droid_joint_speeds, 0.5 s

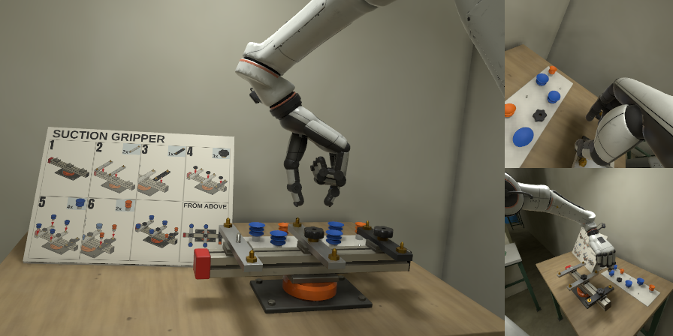R joints 4 29 86 -65 100 90, 612 -169 160, -2 1 -100, -43 -90 0, 25, tips 21 34 177, 21 99 178, 9 62 105, -14 57 94, -30 56 85. Torso joints 535. Base. Camera -34 497 363, 78 -60 -16, -60 -80 6

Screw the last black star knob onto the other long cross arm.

[0.12, 0.03, 0.08, 0.06, -0.69, -0.27, 0.81, 0.000, 0.000, 0.000, 0.000, 0.000, 0.000, 0.000, 0.000, 0.000, 0.000, 0.000, 0.000, 0.000, 0.000, 0.000, 0.000, 0.000, 0.000, 0.000]
